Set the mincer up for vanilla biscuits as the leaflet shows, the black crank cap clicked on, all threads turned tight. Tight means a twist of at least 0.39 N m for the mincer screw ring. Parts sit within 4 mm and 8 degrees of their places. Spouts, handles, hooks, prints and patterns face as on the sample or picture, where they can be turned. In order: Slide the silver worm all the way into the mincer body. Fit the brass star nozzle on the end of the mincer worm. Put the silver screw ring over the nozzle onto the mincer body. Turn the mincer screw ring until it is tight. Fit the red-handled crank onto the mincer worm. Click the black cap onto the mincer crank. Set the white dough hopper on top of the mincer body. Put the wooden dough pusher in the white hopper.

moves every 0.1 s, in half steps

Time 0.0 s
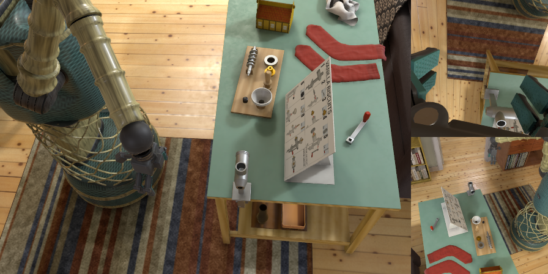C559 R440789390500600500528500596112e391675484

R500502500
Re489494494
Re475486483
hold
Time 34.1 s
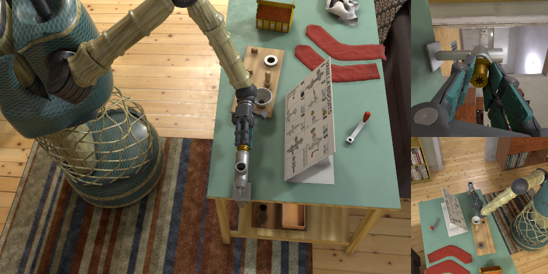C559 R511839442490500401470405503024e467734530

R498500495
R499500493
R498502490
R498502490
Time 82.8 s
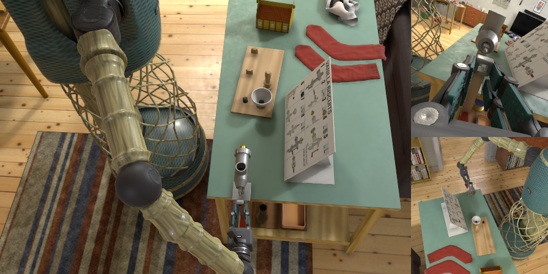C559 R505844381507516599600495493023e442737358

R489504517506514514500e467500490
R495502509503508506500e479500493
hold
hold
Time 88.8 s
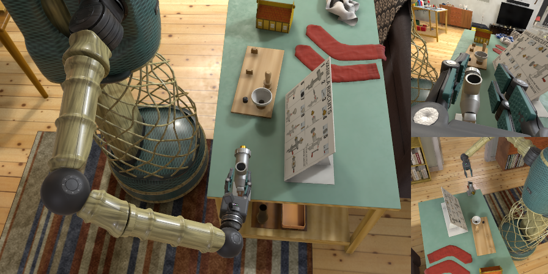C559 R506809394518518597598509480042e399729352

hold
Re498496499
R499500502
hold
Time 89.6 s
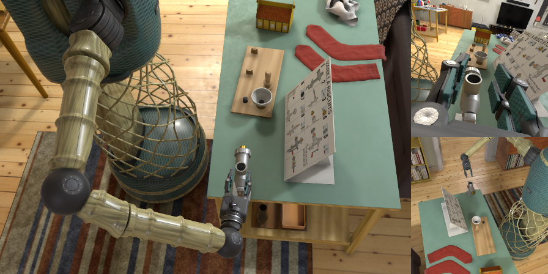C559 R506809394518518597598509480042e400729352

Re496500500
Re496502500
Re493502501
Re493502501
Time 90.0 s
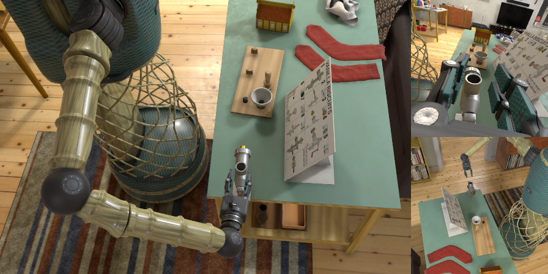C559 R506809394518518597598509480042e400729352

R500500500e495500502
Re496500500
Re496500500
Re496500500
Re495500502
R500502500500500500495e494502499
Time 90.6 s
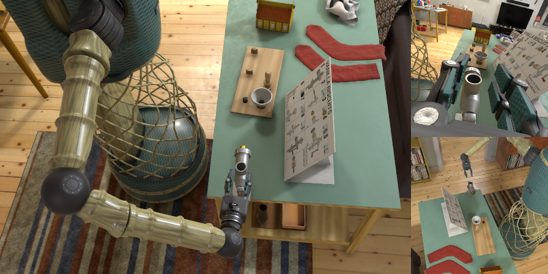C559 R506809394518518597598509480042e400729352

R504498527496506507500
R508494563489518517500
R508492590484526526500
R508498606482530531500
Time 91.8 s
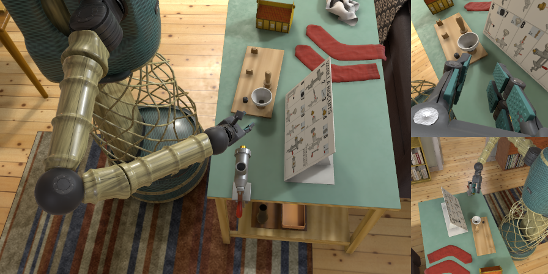C559 R512813452540564565554541427037e399727352

R509514608480534530500e823216573
R510522573463546537500e777262578
R506532550441558548500e779272593
R497568550424564564500e807288616
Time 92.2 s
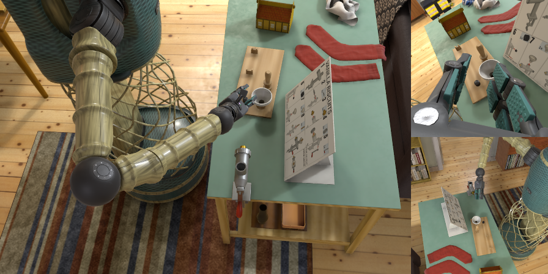C559 R516805475541549577555553436037e423717353

R487598561412566583500e830308642
R468620576406564595500e848334671
R446628591404560603500e857358698
R430624605410554604500
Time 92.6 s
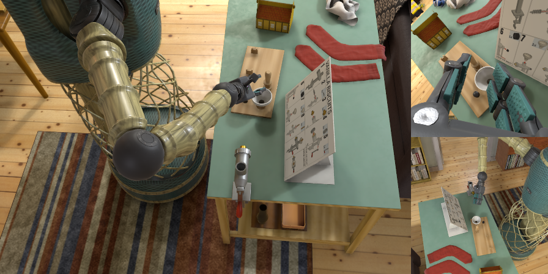C559 R525808486547566559527553419037e454702364

R426618617419550600500e819446728
R429614623431550595500e790482736
R438608623441550584500e755512738
R449614611451550574500
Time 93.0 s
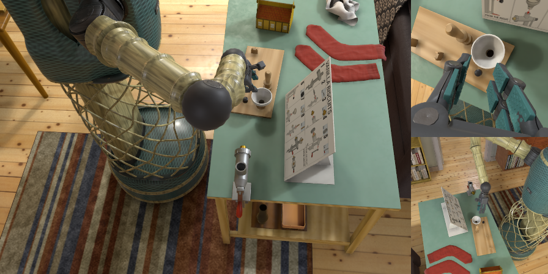C559 R520824500523594525486529405037e494697392

R460616590461546563500
R475598557473536544500
R490562524487522525500
R496524500
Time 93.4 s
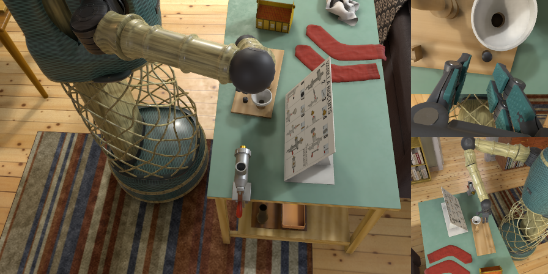C559 R515842512494600503458500409037e517708419

hold
hold
hold
hold
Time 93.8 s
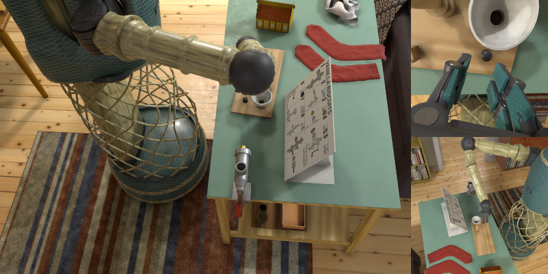C559 R515843512494600503457500409037e517709419

hold
R500502496
hold
hold
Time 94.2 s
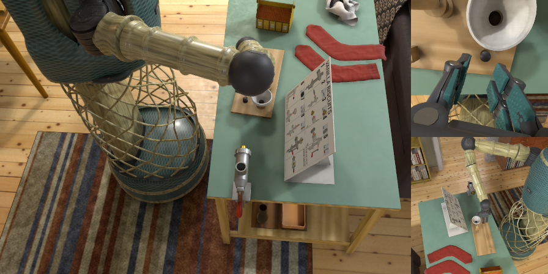C559 R515843512494600504457501410037e516708418

R498504499
R496512498
R495524497498498499500
R493540496498496499500
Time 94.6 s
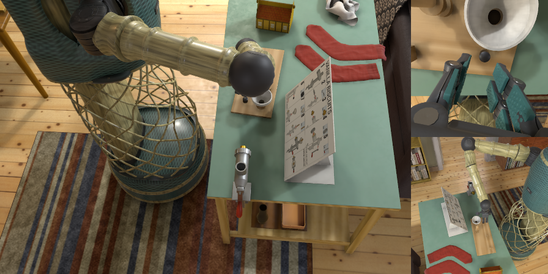C559 R514845511494600503458500409037e517710419

R492550494500496500500
R492552494500496500500
R495546497
R496538500500498500500
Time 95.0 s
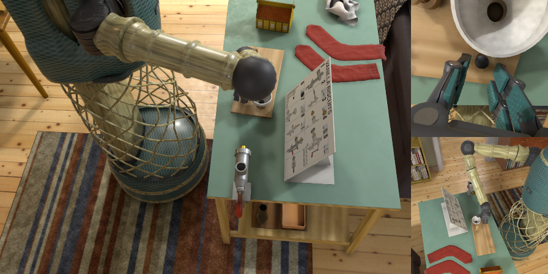C559 R513854510494600503460500408037e518718420

R498530499
R498522499
R498514499
R500508500
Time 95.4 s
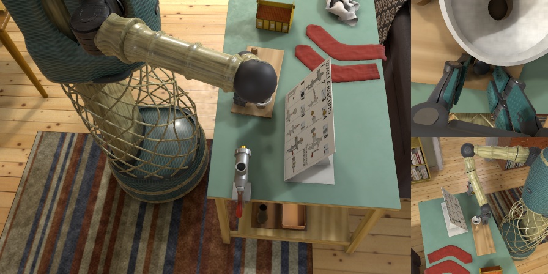C559 R513860510494600503461500408037e519721421

hold
hold
R499502502500500500463
hold
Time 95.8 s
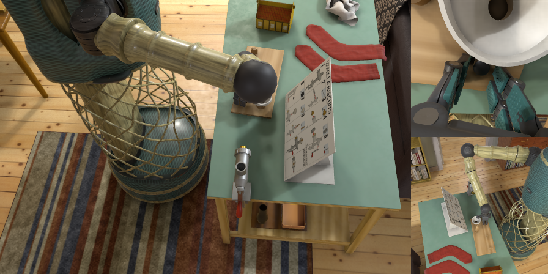C559 R513861510494600503461500408031e519721421

hold
R500502500
hold
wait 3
R501502503
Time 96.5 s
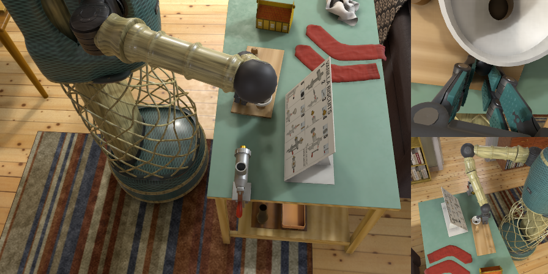C559 R513861510494600503461500408020e519721421

hold
hold
hold
R500490500
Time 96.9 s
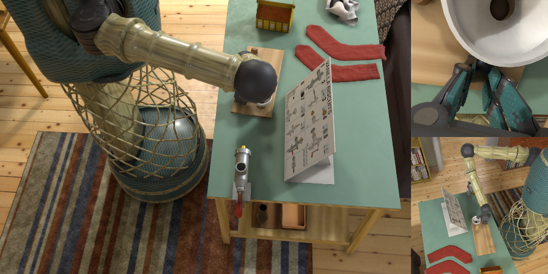C559 R513861510494600503461500408020e519721421

R500474500
R500452500
R499436502
R500424500
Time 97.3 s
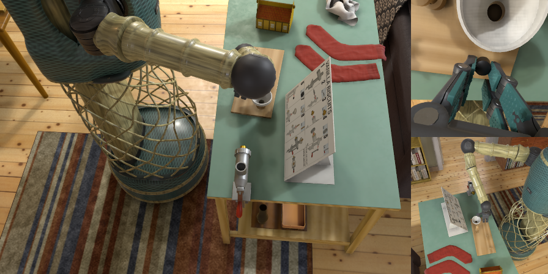C559 R513849510494600503461500408020e518714419

R503422495500498500500
R512432477504492493500
R524446454508486484500
R537468424515476476500e419470395
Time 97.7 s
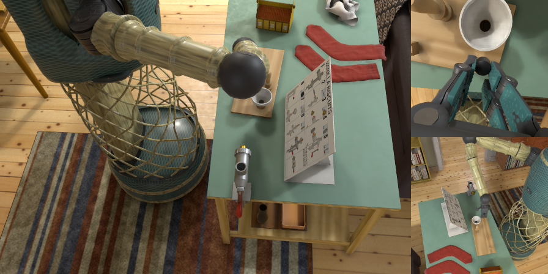C559 R517834503502600507469507405020e510701410

R546486402518470469500
R553498390520466465500
R553502388519464463500
R553504390520464461500
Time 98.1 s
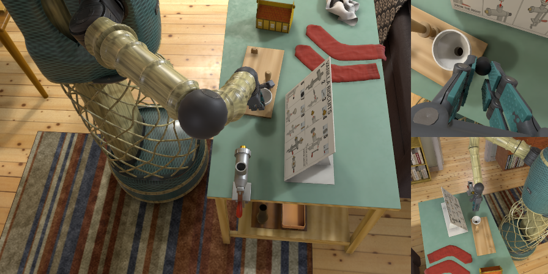C559 R528833480523594525498526403020e486700384

R553504388520466461500
R550504386519466463500
R548504385519466463500
R544504385519466463500
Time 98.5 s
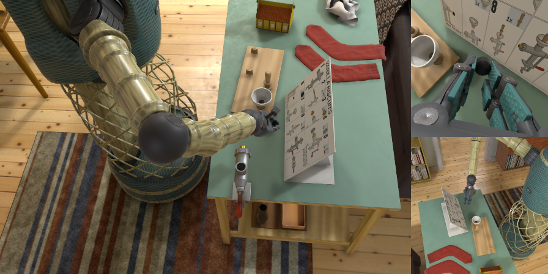C559 R539834455539579547532536412020e464700369

R537502384519466463500
R528502381520468465500e474494489
R515506379519468467500
R500508378518470469500
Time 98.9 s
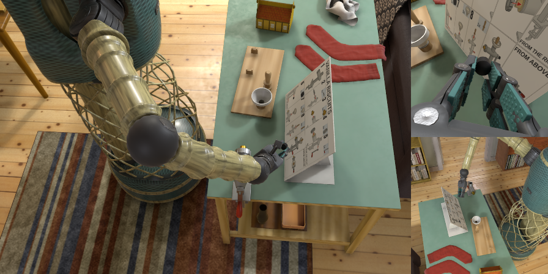C559 R543834428543560567561535429020e459699367

R490508380517472471500
R477508384518474473500
R463510389516478477500
R450512393515482481500
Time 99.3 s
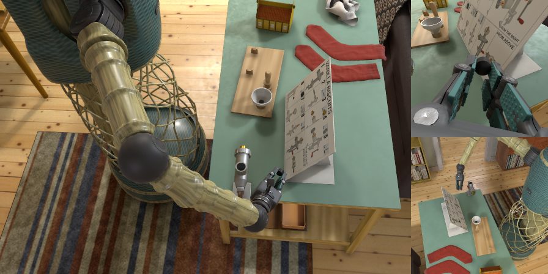C559 R537836403539544581579529446020e451709362

R439512396514482482500
R431512403514482482500
R428514413515480481500
R425516432516476477500
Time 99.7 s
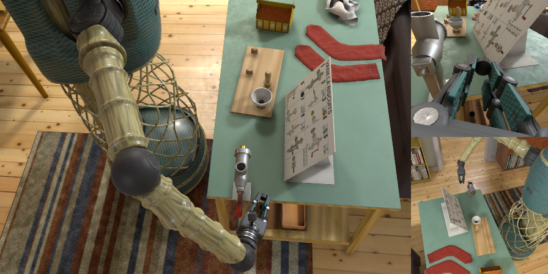C559 R524838384533532589588523459020e445719358

R423518453518472473500
R426520482520470470500
R435518504520470470500
R453514516517476475500
